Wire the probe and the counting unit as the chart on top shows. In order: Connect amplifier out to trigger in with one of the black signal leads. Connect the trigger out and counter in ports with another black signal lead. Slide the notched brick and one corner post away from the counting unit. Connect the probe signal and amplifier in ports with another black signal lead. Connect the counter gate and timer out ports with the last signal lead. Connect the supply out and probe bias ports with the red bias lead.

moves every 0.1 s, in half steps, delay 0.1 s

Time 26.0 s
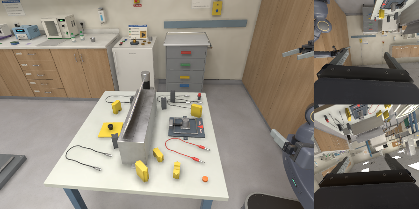C534 R652577465404529501492476403110e743580398 L592593350504522597401487507110e664557296

hold
R500494500 L500494500
R500482500e500482500 L500482500e500482500
R501466502e500464500 L501466502e500464500
R501452502e500452500 L501450502e500452500
R501444502e498450501 L501444502e502454499
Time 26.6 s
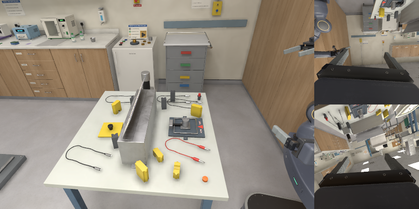C534 R652572465404529501492476403110e743577398 L592588350504522597401487507110e664554296

R500448500e498454501 L500448500e502456499
R498452501e498454501 L500452500e500456500
R498458501e500456500 L500456500e500456500
R501460502e502458499 L500460500e498456501
R501472502e504462499 L501472502e494456502
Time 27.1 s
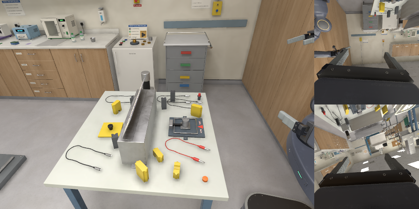C534 R652560465404529501492476403110e743565398 L592575349504522597401487507110e665542296

R500488500
hold
R500500500 L498500501
hold
hold
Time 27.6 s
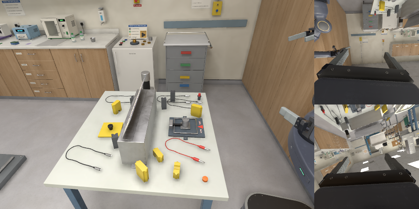C534 R652557465404529501492476403110e743560398 L592573350504522597401487507110e664537297

R496506501505498496460 L503510503494502502460
R491516504512494493460 L508526503488504507460
R482530505521490488460 L511546506479506512460
R477540507526486484500 L514558508472508515500
R474544506527484481500 L516564507466512517460
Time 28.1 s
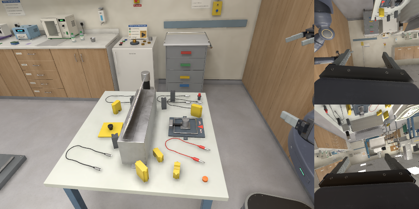C534 R649563465407536499497489401096e743558401 L594581351506535593403482513084e665537296

R475542507527486481460 L514564503467512519460
R478540504528484483460 L513562499467512521460
R478540504530482482460 L513560495467514521460
R480540503530480484465 L510556492468514523472
R479540502530482484500 L507552491470516522500
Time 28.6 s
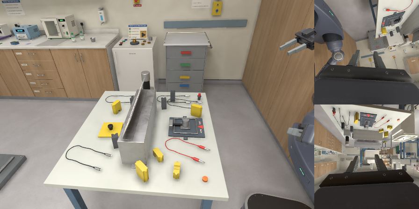C534 R643572467413550497510511401041e742555408 L597595350508559580409472529034e666537296

R481540501530480484500 L506550487471516524500
R481536501528480485500 L503544486473516523500
R483534500529478487500 L501540485474516523500
R483534500529478487500 L500538483474518523500
R485532499527478487500 L498534484474518523500
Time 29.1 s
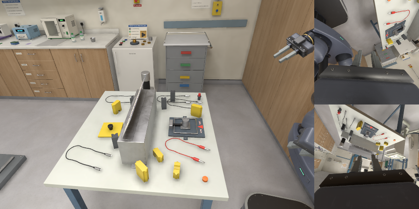C534 R638582467421561496531534411028e741552414 L598608347504578563421464550028e668538295

R485530499527478487500 L495530482475520525500
R487528499527478487500e496494527 L494528483475520525500
R486528497527476487500 L492524484477520524500
R486528497528476489500 L492520486479518523500
R484528498526474490500 L490518485481518522500
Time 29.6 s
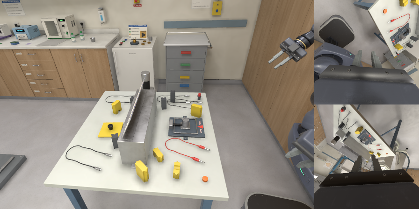C534 R634590466430571497552549430028e739550421 L596615343495589545440461570028e670538294

R486526497526474490500 L488514485479520523500
R486524497528474489500 L486514486479522523500
R486524497529474491500 L487510488480522525500
R485524495527472492500 L485508489480522525500
R487522494525474493500 L486506491481522522500
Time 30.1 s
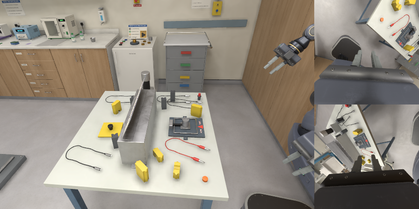C534 R630597465436577500570558458028e736548427 L593619339482594530463465586028e672539293

R488520496524474491500 L484504491481524522500
R487518494525474493500 L483502494481524524500
R487518494525474493500 L483498496481524524500
R492512497515482494500 L489498498489516515500
hold
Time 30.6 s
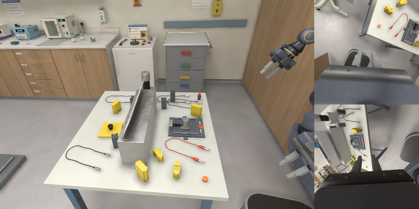C534 R627602464442581503581558489028e733546432 L589619338468593520488476596028e673539292

L500500500
hold
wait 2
R495508498510488498500 L493498498491510510500
R489514494521476494500 L485496499484520519500
R486518491527470492500 L482492503481526524500
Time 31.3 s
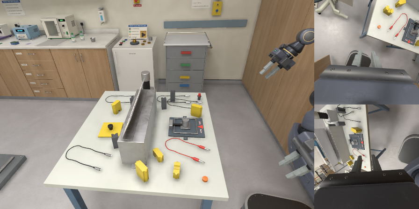C534 R627602464443582503582557493028e732546434 L588619337466592518492478597028e673540292

R486516492526470494500 L482490505481526524500
R486516492526468494500 L485490506483526524500
R486516492526468494500 L486490508483526522500
R486516491523470493500 L490492506487522518500
R486514491521472494500 L491492505490514512500
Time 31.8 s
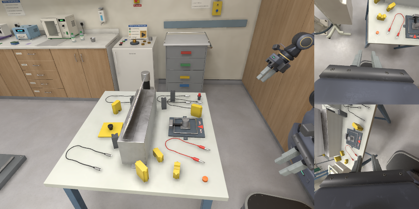C534 R623608462447584507581549532028e728544439 L583617339450586513520496598028e675540291

R486512491522470496500 L496496501494506507500
R485512489524468495500 L498498501499502503500
R484512487524468495500
R486512486524468495500
R486512486524468495500
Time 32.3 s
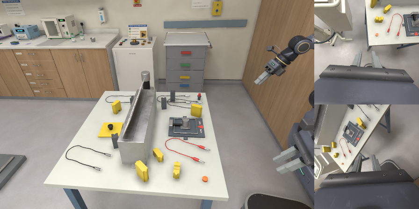C534 R619611459448585510572537559028e724542442 L583616339447584513525500597028e675540291

R486512486524466495500
R483512485524466495500
R485510484522468496500
R487510482520468497500
R487508483521470498500
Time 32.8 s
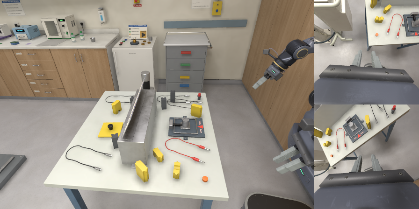C534 R615614456449585512552519583028e720541445 L583616339447584513525500597028e675540291

R487508483521470498500
R487508483520470497500
R488506485516474498500
R492506490512482498500
hold
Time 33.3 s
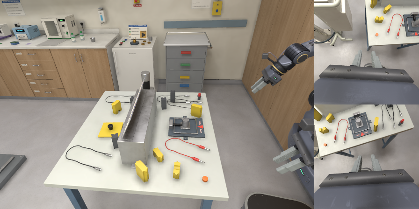C534 R611616452447584513528503596028e716540448 L583616339447584513525500597028e675540291

hold
hold
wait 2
B500499500
B502495501
B504488502
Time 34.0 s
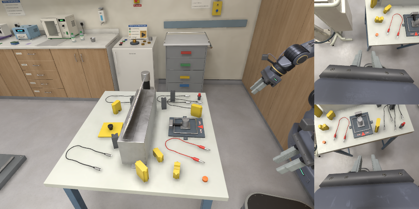C534 R611616451447584513525500597028e715540448 L583616339447584514525500597028e675540291

B506481503
B507475503
R501500502 B510469504
B511464505
B513458506
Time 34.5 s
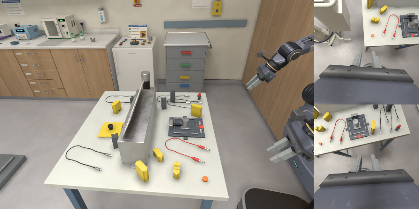C534 R609616462447584513524500597028e714540459 L582616351447584513523500597028e675540302

B515452506
B517448507
B518443508
B519439508
B520436508
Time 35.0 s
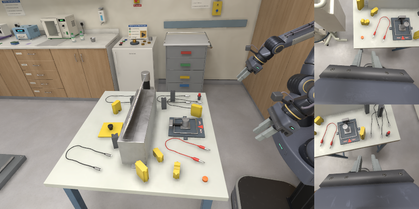C534 R605616491447584511521500598028e709540492 L581616379447584511521500598028e675540334

B522432509
B522430510
B522428510
B523426510
B524425510
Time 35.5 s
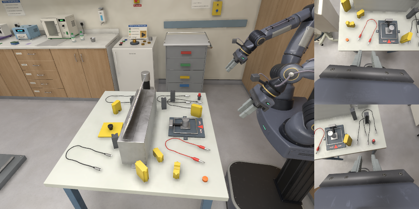C534 R599616522447584510518500598028e704540523 L579616409446584510518500598028e675540364

B524425510
B523427510
B523428510
B523428510
B522430510
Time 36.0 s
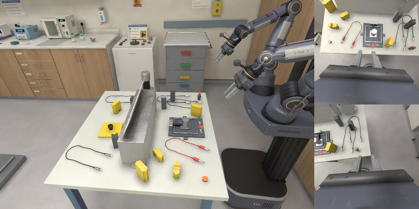C534 R591616558446584508515500599028e696540563 L575616444446584508514500599028e672540403

B521434509
B521435509
B519440508
B517444508
B516448507
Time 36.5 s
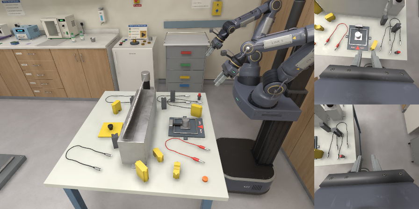C534 R583617590446584506511500599028e687540599 L570616476446584506511500599028e669540438

B515452506
B513458506
B511465505
B509471504
B508476503
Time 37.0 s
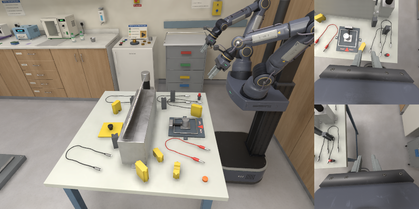C534 R577617611446584505509500600028e681540623 L567616496446584505509500600028e666540462

B506482503
B504488502
hold
B500497503
B500495509
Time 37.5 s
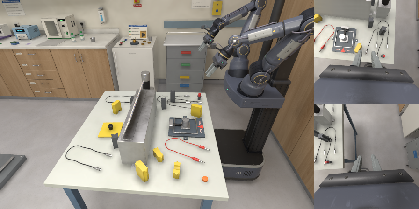C534 R575617617446584504509500600028e678540631 L566616503446584504508500600028e665540470

B500490517
B500486524
B500482532
B501478538
B501474544
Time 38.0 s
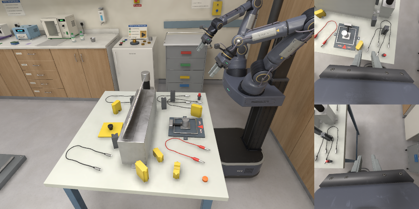C534 R571616616446584500501500600028e673540638 L571616501445584500500500600028e671540476

B501470551
B502468557
B502464562
B502461567
B503458572
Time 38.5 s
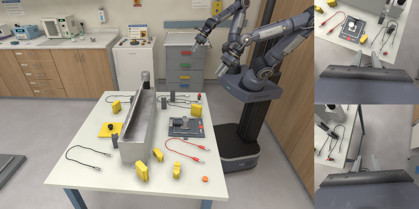C534 R560616613447584490481500598028e657540653 L582616500446584490481500598028e685540494

B503457576
B503455579
B503453582
B504450587
B504450587
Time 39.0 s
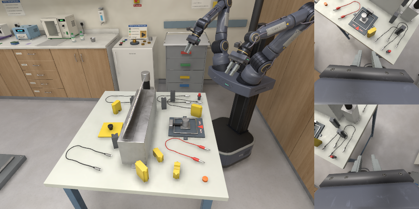C534 R546616605452584475454500589028e629540670 L599616503451584475454500589028e699540524

B504449589
B504449588
B505448591
B505449588
B504449589
